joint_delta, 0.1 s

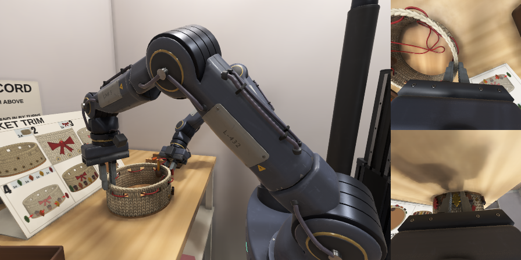R joints 16 32 9 106 33 39 -111, 483 -125 24, 18 69 -71, -97 26 1, 21. L joints -16 47 6 67 -24 74 -6, 568 76 85, 0 0 -100, 56 83 0, 11. Torso joints 402. Base. Camera 213 520 347, 22 -95 -20, -97 -23 1

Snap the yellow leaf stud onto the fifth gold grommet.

R495505502499501493502479 L499500499500500501502489 B500500500
